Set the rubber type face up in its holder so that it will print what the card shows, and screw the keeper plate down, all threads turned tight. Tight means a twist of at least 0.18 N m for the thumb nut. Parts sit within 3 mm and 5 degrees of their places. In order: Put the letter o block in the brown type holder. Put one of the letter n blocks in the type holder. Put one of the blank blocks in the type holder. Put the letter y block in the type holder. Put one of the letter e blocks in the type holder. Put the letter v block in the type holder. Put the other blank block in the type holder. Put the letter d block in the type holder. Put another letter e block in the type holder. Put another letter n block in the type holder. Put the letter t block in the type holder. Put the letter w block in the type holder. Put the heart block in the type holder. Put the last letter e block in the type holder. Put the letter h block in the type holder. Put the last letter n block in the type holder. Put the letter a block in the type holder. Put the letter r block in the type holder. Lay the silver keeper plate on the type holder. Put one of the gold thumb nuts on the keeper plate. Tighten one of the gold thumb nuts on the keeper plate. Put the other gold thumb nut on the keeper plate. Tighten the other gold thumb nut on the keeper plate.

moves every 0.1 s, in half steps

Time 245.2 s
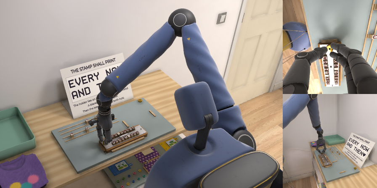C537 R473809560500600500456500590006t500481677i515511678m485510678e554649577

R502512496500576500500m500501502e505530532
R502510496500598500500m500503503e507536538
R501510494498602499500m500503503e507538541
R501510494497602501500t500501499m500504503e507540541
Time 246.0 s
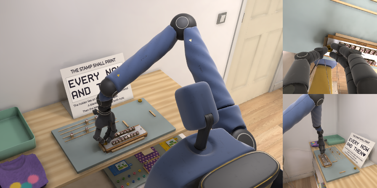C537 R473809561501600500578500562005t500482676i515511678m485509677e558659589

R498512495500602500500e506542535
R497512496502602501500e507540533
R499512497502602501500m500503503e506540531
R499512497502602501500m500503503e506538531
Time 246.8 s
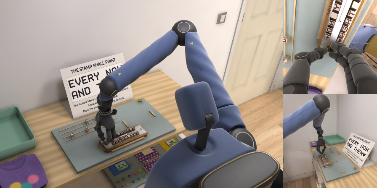C537 R473809560499600499570500428004t500482676i515511679m485507676e562672599

R500512500501600498500m500507503e499538522
R500510500501602498500m500509504e501538523
R500510500501602498500m500510505e498536520
R501510498501602498500m500510504e498536517
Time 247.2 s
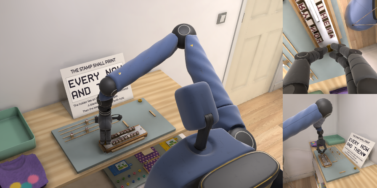C537 R473809560499600499505499400004t500482676i515511678m485508676e563678603

R501510498503600499500i500499500e498536517
R499510497501596498500i500498500e495522509
R499510497501592498500m500509504e494516506
R499510497501594498500m500508504e493520508
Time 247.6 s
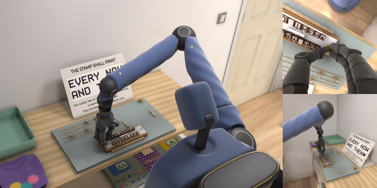C537 R473809560499600499439499421004t500482676i515510678m485509676e563681605

R501510498501598498500i500501500m500502503e498530512
R501510498501602498500e498534515
R503510499499602497500m500502503e498536515
R503510499499602497500e497534514
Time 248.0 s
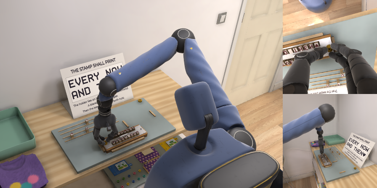C537 R472810560499600500404499471004t500482676i515511678m485507676e563685607

R504510497499602497500t500499501m500505504e498536515
R504510497499602497500t500500501i500499500m500506504e500538516
R504510497499584497500m500508504e501534514
R502510496500546500500m500510504e500522509
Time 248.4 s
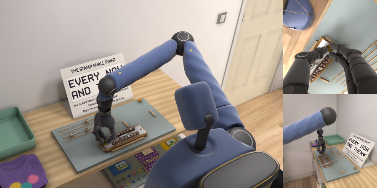C537 R472809560500600500412500547004t500482677i515511678m485507676e563690609

Rm500511505
R502510496t500500499
Rm500511505
R502506496t500499499
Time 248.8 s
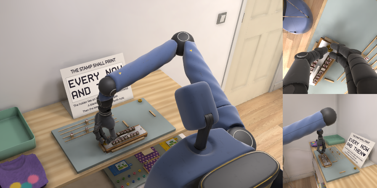C537 R473809560499600501414499552004t500482676i515510678m485508676e564690610

R502496496
R501490498498482499500
R498492499498444499500t500500501m500511504
R499494497500414500500i500500499m500499500e500480491
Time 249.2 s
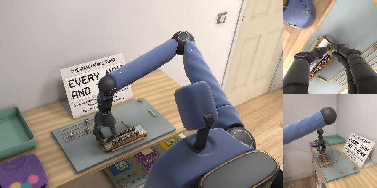C537 R473808560500600500404500527011t500481676i515511678m485519681e564689609

R500496496500404500500m500494498
R500496496500402500500m500493498e500474488
R499498497500402500500m500495498
R500498500500400500500
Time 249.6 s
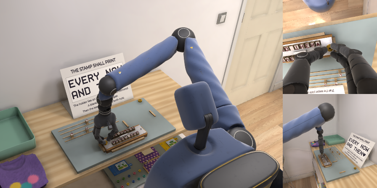C537 R473808560500600500410500456007t500482677i515511678m485512679e563683606

R501500498500400500500e499480490
R499498497500400500500
R499498497500400500500e498478487
R499498497500402500500e499476486
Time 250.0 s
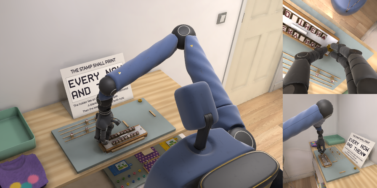C537 R473808560500600500455500411007t500482677i515511678m485511678e563678604

R499498497500402500500
R499496497500402500500e497474485
R501498498500402500500
R499498497499400502500e499476486
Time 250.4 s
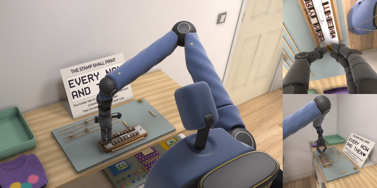C537 R473808560500600500534500406007t500482677i515511678m485511678e562672600

R499500497500400500500
R499498497500400500500e496476482
R499498497500400500500
R499496497499402502500e496476482
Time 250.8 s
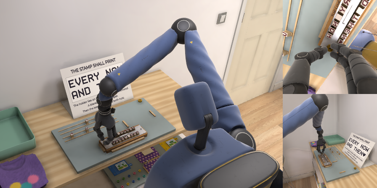C537 R473808560500600500589500454007t500482677i515511678m485511678e561667596

R499496497499402502500
R499498497500402500500
R501500498500402500500e492476477
R499496497500400500500
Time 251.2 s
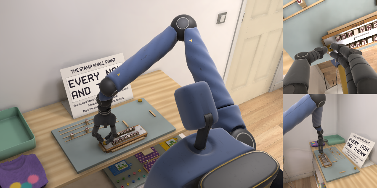C537 R473808560500600500597500524007t500482677i515511678m485511678e559661591

R501496498500400500500
R499498497499400502500e493476476
R499500497499402502500
R499496497500402500500
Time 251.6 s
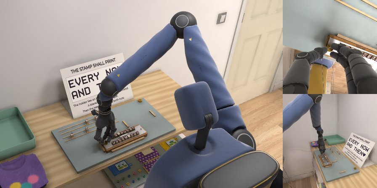C537 R473808560500600500555500583007t500482677i515511678m485511678e558655585

R499496497500402500500e489478474
R499498497500402500500
R499498497499400502500e490478472
R499498497499400502500
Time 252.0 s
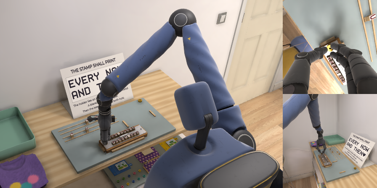C537 R473808560500600500485500599007t500482677i515511678m485511678e555649578

R499500497500412500500
R501510498500450500500
R498516499500496500500
R499514497500548500500e497522521
